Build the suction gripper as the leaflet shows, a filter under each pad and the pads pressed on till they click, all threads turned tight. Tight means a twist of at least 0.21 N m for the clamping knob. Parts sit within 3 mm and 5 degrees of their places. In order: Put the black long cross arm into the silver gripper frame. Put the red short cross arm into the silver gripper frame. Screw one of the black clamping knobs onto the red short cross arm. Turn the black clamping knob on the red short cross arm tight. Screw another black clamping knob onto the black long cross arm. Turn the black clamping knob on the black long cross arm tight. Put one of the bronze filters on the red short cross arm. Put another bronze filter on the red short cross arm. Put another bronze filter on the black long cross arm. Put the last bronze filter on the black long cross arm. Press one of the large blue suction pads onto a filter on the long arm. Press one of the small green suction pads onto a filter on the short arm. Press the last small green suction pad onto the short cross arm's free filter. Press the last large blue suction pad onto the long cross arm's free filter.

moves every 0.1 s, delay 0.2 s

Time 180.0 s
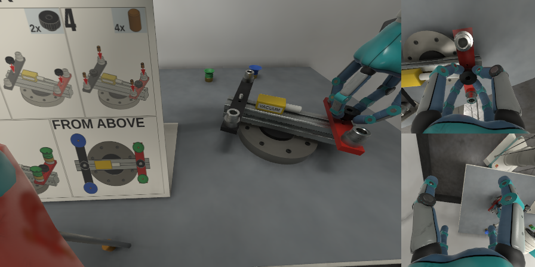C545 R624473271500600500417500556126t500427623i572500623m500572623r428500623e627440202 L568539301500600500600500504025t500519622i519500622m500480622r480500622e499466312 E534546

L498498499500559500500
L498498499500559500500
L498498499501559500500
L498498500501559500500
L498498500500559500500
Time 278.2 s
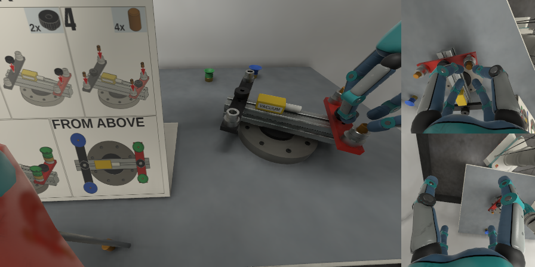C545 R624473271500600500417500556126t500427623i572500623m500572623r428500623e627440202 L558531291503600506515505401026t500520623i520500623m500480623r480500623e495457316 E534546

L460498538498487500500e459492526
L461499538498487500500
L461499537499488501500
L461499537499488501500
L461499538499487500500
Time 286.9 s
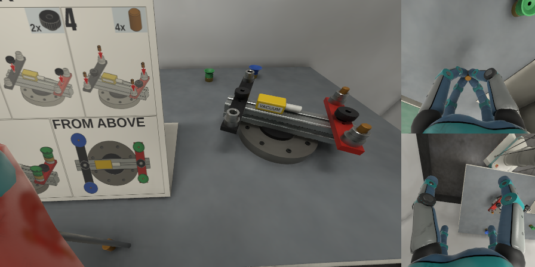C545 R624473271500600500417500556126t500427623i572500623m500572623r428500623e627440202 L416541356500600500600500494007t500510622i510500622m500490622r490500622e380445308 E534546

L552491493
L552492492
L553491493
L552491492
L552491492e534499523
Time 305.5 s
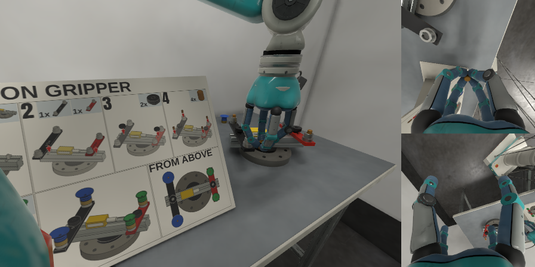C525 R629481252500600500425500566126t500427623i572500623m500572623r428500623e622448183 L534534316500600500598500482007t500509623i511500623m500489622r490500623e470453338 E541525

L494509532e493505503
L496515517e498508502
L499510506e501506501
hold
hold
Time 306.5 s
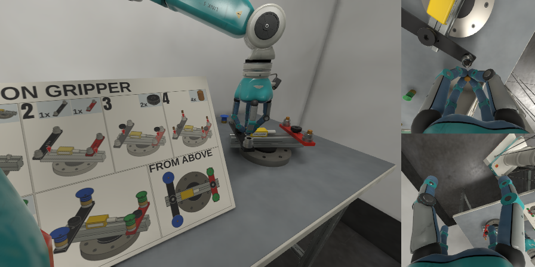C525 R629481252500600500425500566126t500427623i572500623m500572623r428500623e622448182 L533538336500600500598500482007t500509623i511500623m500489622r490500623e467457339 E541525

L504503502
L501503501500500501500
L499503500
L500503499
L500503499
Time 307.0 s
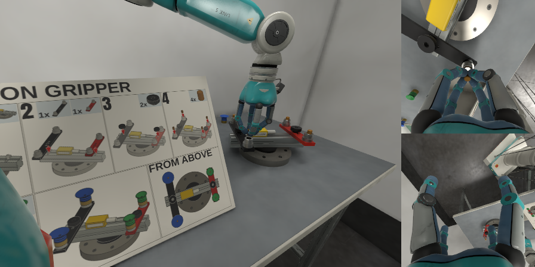C525 R629481252500600500425500566126t500427623i572500623m500572623r428500623e622448182 L536540338494600500598506482007t500509623i511500623m500489622r490500623e471460338 E541525

L500504499
L499504499
L499502499
L499501499
hold
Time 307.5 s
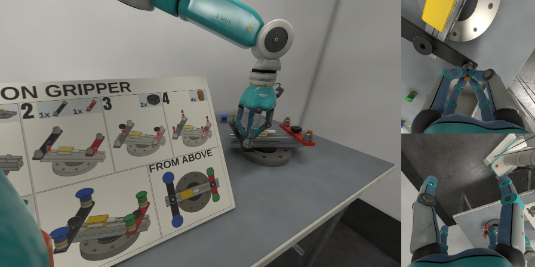C525 R629481252500600500425500566126t500427623i572500623m500572623r428500623e622448182 L536543338494600500598506482007t500509623i511500623m500489622r490500623e472461338 E541525

hold
Lt500496498i494500497m500506497r506500497
Lt500500501i499500500m500501500r501500500
Lt500502500i501500500m500499500r499500500
Lt500503500i503500500m500497500r497500500
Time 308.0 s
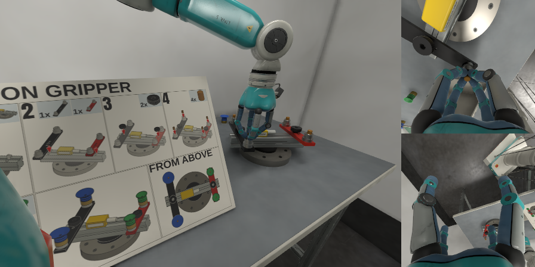C525 R629481252500600500425500566126t500427623i572500623m500572623r428500623e622448183 L536543338495600500598505482007t500509623i511500623m500488623r490500623e471461338 E541525

Lt500505499i504500499m500497499r496500499
Lt500507500i507500500m500493500r493500500
Li509500501m500495500
Li509500502m500497501
Lt500502500i504500501
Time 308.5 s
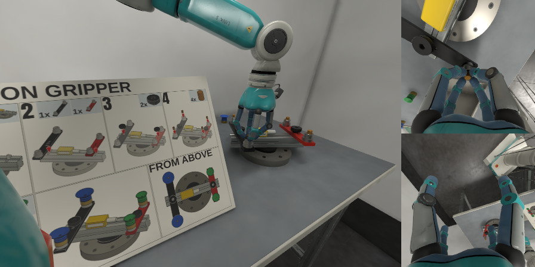C525 R629481252500600500425500566126t500427623i572500623m500572623r428500623e622448182 L536543338494600500598506482019t500515622i514500622m500483623r485500623e472461338 E541525

Lt500501500i500500501
Li498500500
hold
hold
L495489505t500509500i508500500m500492500r491500500
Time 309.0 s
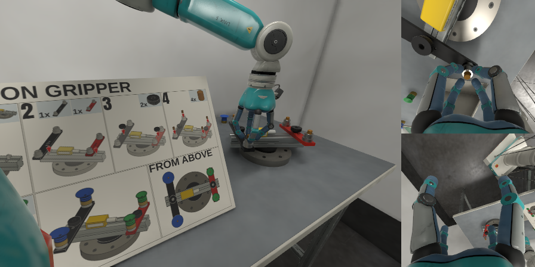C525 R629481252500600500425500566126t500427623i572500623m500572623r428500623e622448182 L536543338494600500598506482024t500518623i519500623m500481623r482500623e472461338 E541525

L489482512500499500500t500517500i516500500m500483500r483500500
L479485524500498499500t500518500i518500500m500482500r482500500
L471493535500498498500
L466497541500498498500
L465498542500497499500
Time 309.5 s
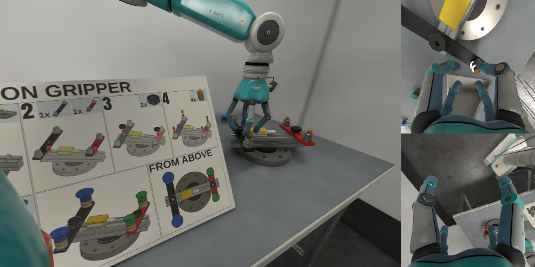C525 R629481252500600500425500566126t500427623i572500623m500572623r428500623e622448183 L531539344495600500598505483049t500532623i530500623m500470624r469500624e466459340 E541525

L464498540501497499500
L462499537501498498500
L458500533500498498500
L455500528500498499500e469499500
L452500521500498499500e465495497
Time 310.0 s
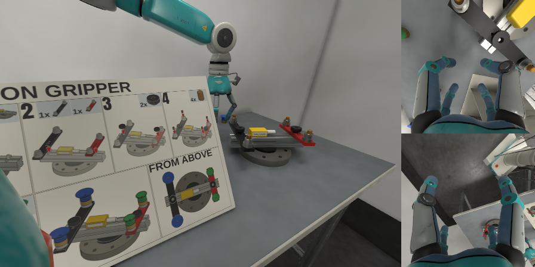C525 R629481252500600500425500566126t500427623i572500623m500572623r428500623e622448182 L511538367499600500599501488061t500538623i538500623m500463623r463500623e445460343 E541525

L448501514500498499500
L446502507500498500500
L446503501
L447503495500499500500
L447503492
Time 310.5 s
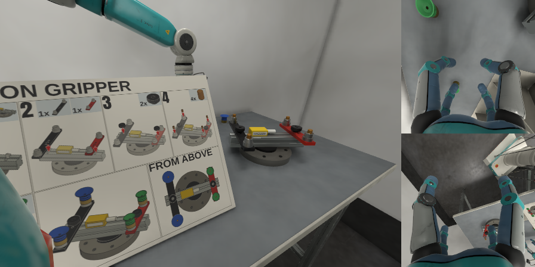C525 R629480252500600500425500566126t500427623i572500623m500572623r428500623e622448183 L487539376500600500600500491062t500538623i538500623m500463623r463500623e429458341 E541525

L447502492500499500500
L446503492
L447503492500499500500
L446503491
L447503491500499500500
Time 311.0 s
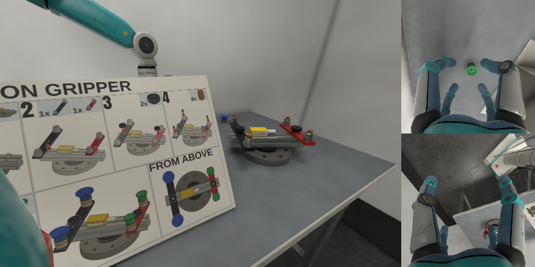C525 R629480252500600500425500566126t500427623i572500623m500572623r428500623e622448183 L458541373500600500600500493062t500538623i538500623m500463623r463500623e407456333 E541525

L447503492
L447503492500499500500
L447503492
L447503492500499501500
L447503492
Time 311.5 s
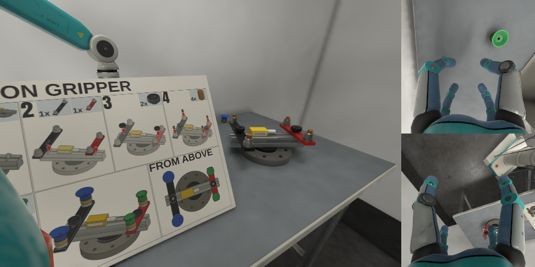C525 R629480252500600500425500566126t500427623i572500623m500572623r428500623e622448183 L427544369501600500600499495062t500538623i538500623m500463623r463500623e389452317 E541525

L447503492500499500500
L447503492
L446503492500499500500
L447503492e491500487
L447503491500499500500
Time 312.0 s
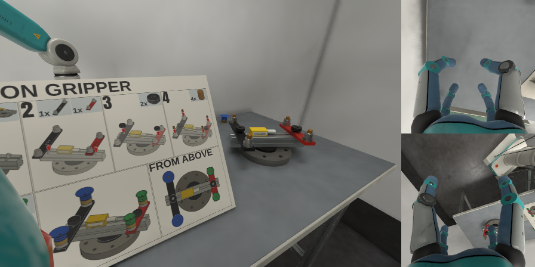C525 R629480252500600500425500566126t500427623i572500623m500572623r428500623e622448183 L398546365500600500600500496062t500538623i538500623m500463623r463500623e383449308 E541525

L448503492
L446504491500499501500
L448503492
L448504492500499500500e506503511
L453506493e509506517
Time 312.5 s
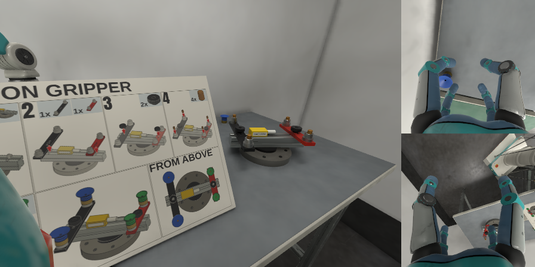C525 R629480252500600500425500567126t500427623i572500623m500572623r428500623e622448183 L372548361500600500600500498062t500538623i538500623m500463623r463500623e380449305 E541525

L467512496e511510519
L483515499
L494511499
L499503499
hold
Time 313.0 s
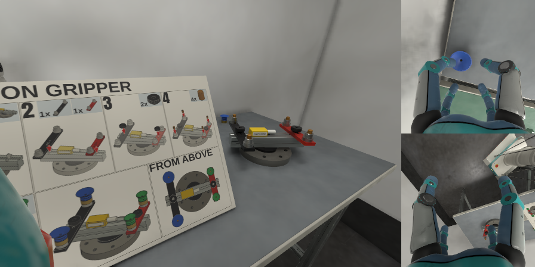C525 R629480252500600500425500566126t500427623i572500623m500572623r428500623e622448182 L352554358501600500600499499062t500538623i538500623m500463623r463500623e385454314 E541525

hold
L500499500
hold
L500499500
hold
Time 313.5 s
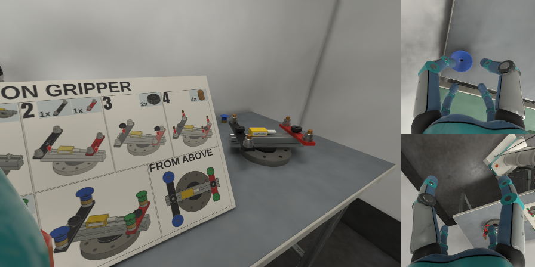C525 R629480252500600500425500567126t500427623i572500623m500572623r428500623e622448183 L352555358500600500600500499062t500538623i538500623m500463623r463500623e385454314 E541525

L500499500500501501500
L500495503500507501500
L501492507500514500500
L501492509500518500500
L501495510500518500500
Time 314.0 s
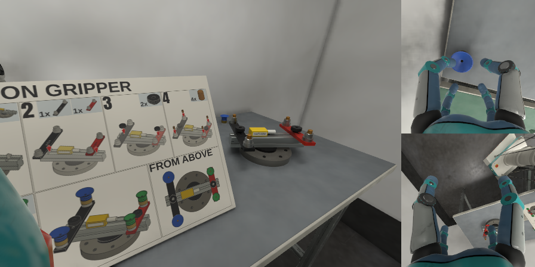C525 R629480252500600500425500566126t500427623i572500623m500572623r428500623e622448183 L352554359500600500600500492062t500538623i538500623m500463623r463500623e385454314 E541525

L501502508500515500500
L500508506500511500500
L500507503500506500500
hold
L499499499
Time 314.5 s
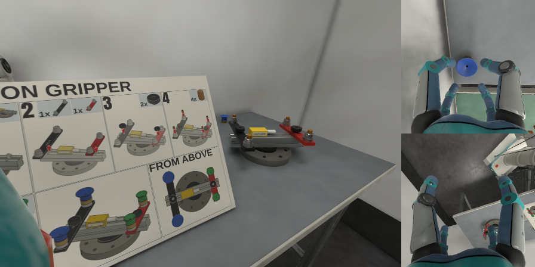C525 R629480252500600500425500566126t500427623i572500623m500572623r428500623e622448183 L352554363500600500594500467062t500538623i538500623m500463623r463500623e387457317 E541525

hold
hold
hold
hold
L500508500
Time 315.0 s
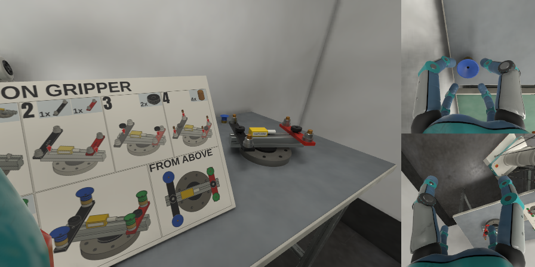C525 R629480252500600500425500566126t500427623i572500623m500572623r428500623e622448183 L352555364500600500594500465062t500538623i538500623m500463623r463500623e387457318 E541525

L500517500
L500522500
L499521500e502518506
L499516499
L499511498
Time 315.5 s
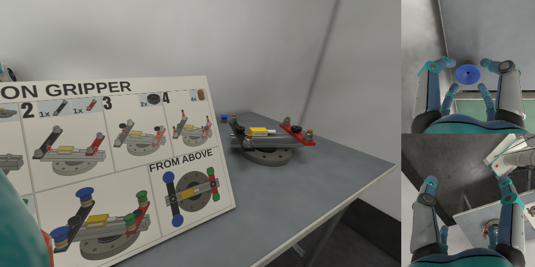C525 R629480252500600500425500566126t500427623i572500623m500572623r428500623e622448182 L352562364500600500594500465062t500538623i538500623m500463623r463500623e389464321 E541525

L501505500501501500500
hold
hold
L499499500t500496500i496500500m500505500r505500500
Lt500488500i488500500m500512500r512500500
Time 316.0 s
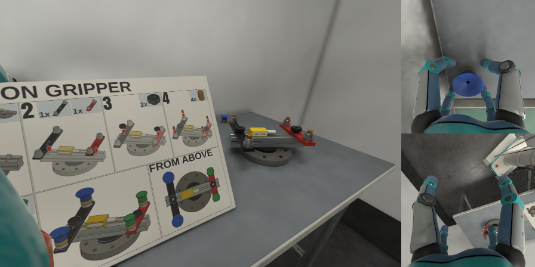C525 R629481252500600500425500566126t500427623i572500623m500572623r428500623e622448183 L352567364500600500594500465062t500538623i538500623m500463623r463500623e389467322 E541525

Li488500500m500513500r513500500
Lt500488500i488500500m500513500r513500500
Lt500488500i487500500m500513500r513500500
Lt500496500i497500499m500503499r503500499
Lt500495498i492500497m500509496r509500496
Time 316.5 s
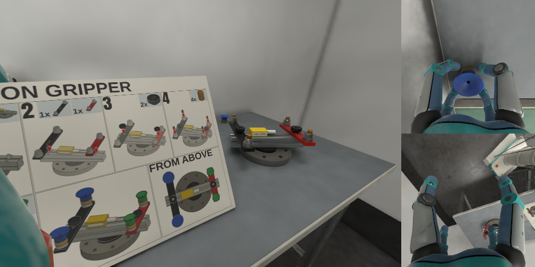C525 R629481252500600500425500566126t500427623i572500623m500572623r428500623e622448183 L352567364500600500594500465035t500524623i525500623m500476624r476500624e389467322 E541525

Lt500494497i491500496m500510495r510500495
Lt500494497
Li491500497
Lt500497499i495500499m500505499r505500499
hold
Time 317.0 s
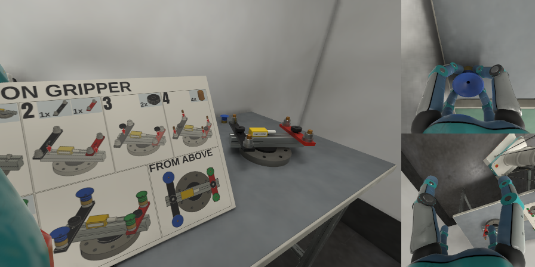C525 R629481252500600500425500566126t500427623i572500623m500572623r428500623e622448183 L352567364500600500594500465026t500520622i520500622m500481622r481500622e389467322 E541525

Li495500498
L500497499
L502486499
L507475500
L522473502
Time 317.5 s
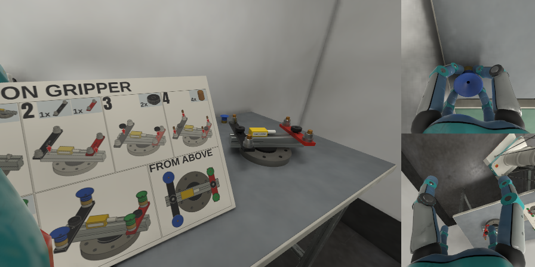C525 R629481252500600500425500566126t500427623i572500623m500572623r428500623e622448183 L352567364500600500594500465026t500520623i519500622m500481623r481500623e389467322 E541525

L539477504
L548482505
L551487505
L552489505
L553489506
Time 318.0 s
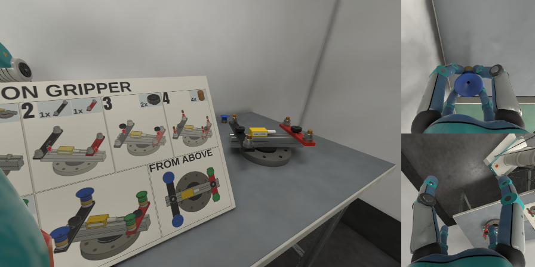C525 R629481252500600500425500566126t500427623i572500623m500572623r428500623e622448183 L370555366500600501593501464026t500520623i519500622m500481623r481500623e385452313 E541525

L553489505
L553489505500499499500
L552489505
L553489505
L553489505
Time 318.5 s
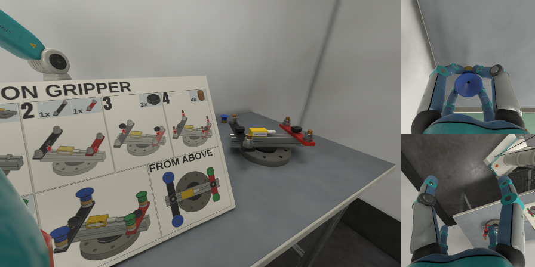C525 R629481252500600500425500566126t500427623i572500623m500572623r428500623e622448183 L396550368500600501594501465026t500520623i519500622m500481623r481500623e385450313 E541525

L553490505
L552489506t500496498i496501498r505501498
L552489505
L553489505i496501498r505501498
L553489505
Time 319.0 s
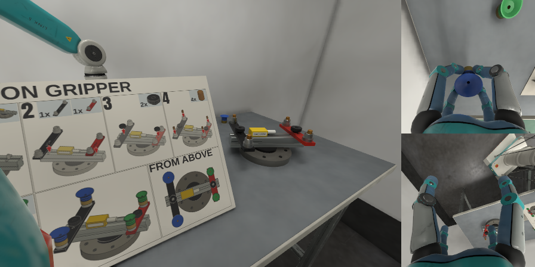C525 R629481252500600500425500566126t500427623i572500623m500572623r428500623e622448183 L427544371500600501594500465025t500520622i519500622m500481623r481500623e392454321 E541525

L553489505i496501499r505501498
L552489505i496501499r505501498
L553489505i496501499r505501498
L553489505i495501498r505501498
L552489505i495501498r505501498
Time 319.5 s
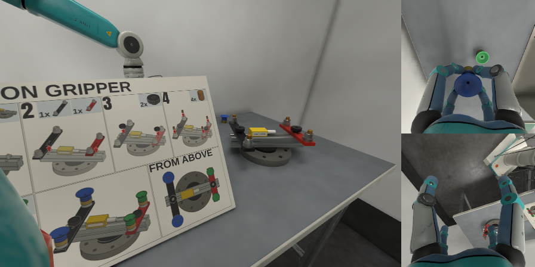C525 R629481252500600500425500566126t500427623i572500623m500572623r428500623e622448183 L456539374500600501594500465025t500520622i519500622m500481623r481500623e406458333 E541525

L552489504i495501498r505501498
L552489502i495501498r505501498
L552490498i495501498r505501498
L551491492i495501498r505501498
L550491485i495501498r505501498
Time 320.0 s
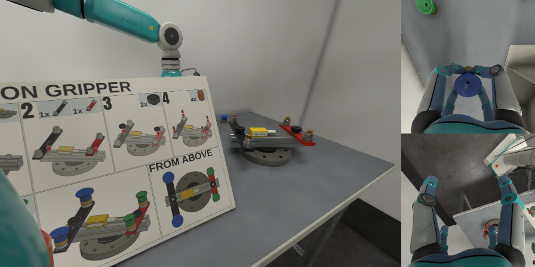C525 R629481252500600500425500567126t500427623i572500623m500572623r428500623e622448182 L485534376500600500594501465025t500520622i519500622m500481623r481500623e426462341 E541525

L547493477i495501498r505501498
L544495470i495501498r505501498e531497502
L540496463i495501498r505502498
L535497460i495502498r505502498
L533498457499500499500i495502498r505502498
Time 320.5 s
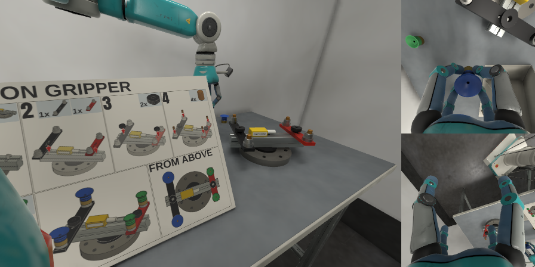C525 R629480252500600500425500567126t500427623i572500623m500572623r428500623e622448182 L511531365500600501594501465025t500520622i519500622m500481623r481500623e444462343 E541525

L531498456i495502498r505502498
L530499456i495502498r505502498
L528502459t500497499i495502498r505502498
L520509471i495502498r505502498
L510514485i495502498r505502498
